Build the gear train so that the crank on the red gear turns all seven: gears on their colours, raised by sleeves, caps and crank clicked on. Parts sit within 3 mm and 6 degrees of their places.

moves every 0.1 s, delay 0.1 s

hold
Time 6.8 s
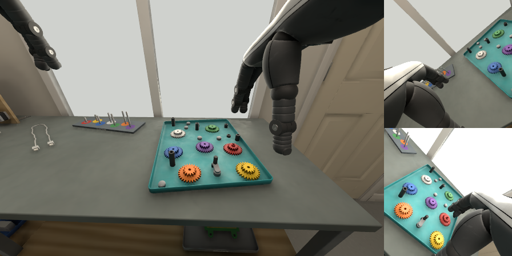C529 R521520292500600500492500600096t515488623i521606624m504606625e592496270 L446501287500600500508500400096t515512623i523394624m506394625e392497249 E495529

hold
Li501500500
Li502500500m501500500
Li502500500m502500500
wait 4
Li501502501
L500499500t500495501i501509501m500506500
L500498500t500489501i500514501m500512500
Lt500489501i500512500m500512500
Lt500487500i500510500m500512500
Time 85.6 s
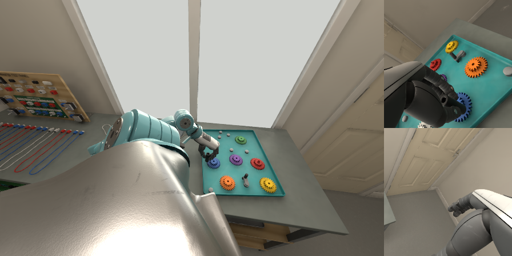C541 R605518235500600500595500532096t515488623i521606624m504606625e591510167 L519622342501600500400501505009t515466624i524442625m506443625e432588318 E571542

L462484549500472501500e492499486
L463485548500471500500
L463485548500471500500
L463485548500471501500
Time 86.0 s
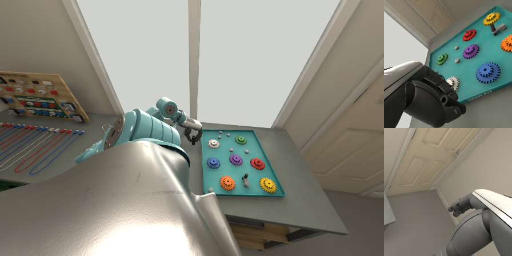C541 R605518235500600500595500532096t515488623i521606624m504606625e591510167 L503615362501600500407501464009t515466624i524442625m506443625e428587311 E571542

L463484548500472501500
L462484550501472501500
L462485550501473500500
L466491546500477500500
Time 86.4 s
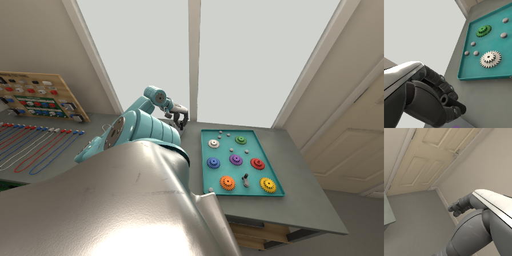C541 R605518235500600500595500532096t515488623i521606624m504606625e591510167 L487608383500600500428500430009t515466624i524442625m506443625e428585313 E571542

L471498538500481501500
L482507524501488501500
L492512511
L498510503501499500500
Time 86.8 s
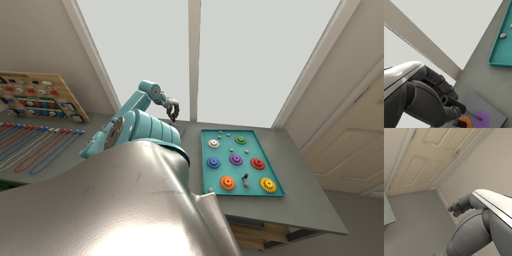C542 R605518235500600500595500532096t515488623i521606624m504606625e591510167 L477609396501600499446500416009t515466624i524442625m506443625e429584318 E571542

L500504501
hold
hold
hold
L501502501500500501500
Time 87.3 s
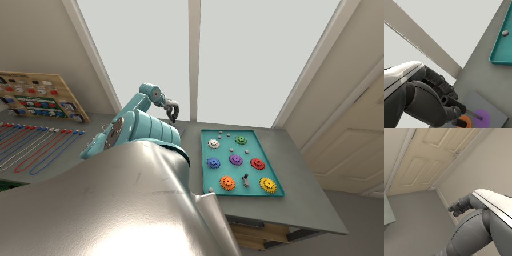C541 R605518235500600500595500532096t515488623i521606624m504606625e591510167 L476610397500600500447500415009t515466624i524442625m506443625e429585317 E571542

L502504501
L501506501
L500506500
L500506500
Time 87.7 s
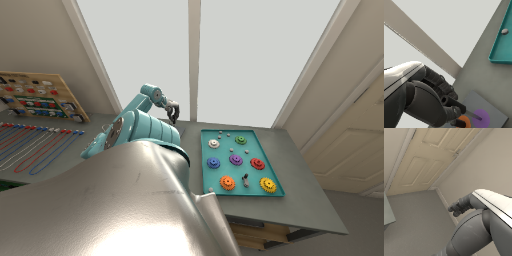C541 R605518235500600500595500532096t515488623i521606624m504606625e591510167 L477612397500600500447500415009t515466624i524442625m506443625e430585318 E571542

L500505500
L500504500
hold
hold
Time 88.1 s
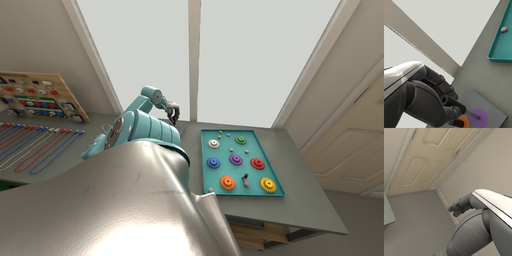C541 R605518235500600500595500532096t515488623i521606624m504606625e591510167 L477614397500600500447500415009t515466624i524442625m506443625e430586317 E571542

hold
L500504500
L500510500
L500519500
L500525500
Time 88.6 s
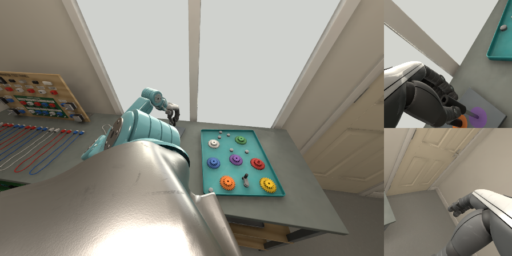C541 R605518235500600500595500532096t515488623i521606624m504606625e591510167 L477618397500600500447500415009t515466624i524442625m506443625e430587316 E571542

L500528499
L500528499
L500524500
L500518500t500489497i499506498m500505498
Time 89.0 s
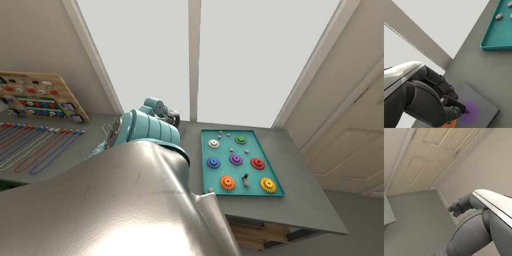C541 R605518235500600500595500532096t515488623i521606624m504606625e591510167 L476628397500600500447500415009t515466624i524442625m506443625e432590313 E571542

L500510500t500496499i500502499m500502499
L500504500t500501500i500499500m500499500
Lt500501500i500498500m500499500
Lt500501500i500498500m500498500
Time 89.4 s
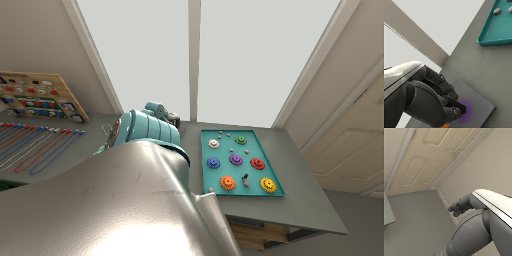C541 R605518235500600500595500532096t515488623i521606624m504606625e591510167 L476632397500600500447500415012t515468624i524441625m507441625e433592312 E571542

Lt500502500i500498500m500498500
Lt500505500i500494500m500493500
Lt500505500m500493500
Lt500503500i500495500m500495500
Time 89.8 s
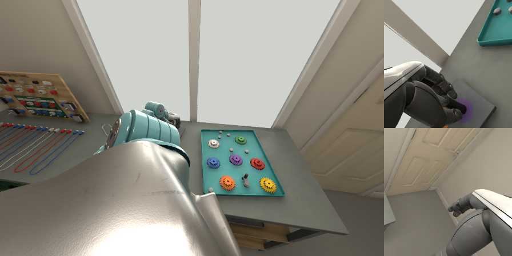C541 R605518235500600500595500532096t515488623i521606624m504606625e591510167 L476632397500600500447500415022t515472624i524436625m507435625e433592312 E571542

hold
L500494500
L500486500
L503476498
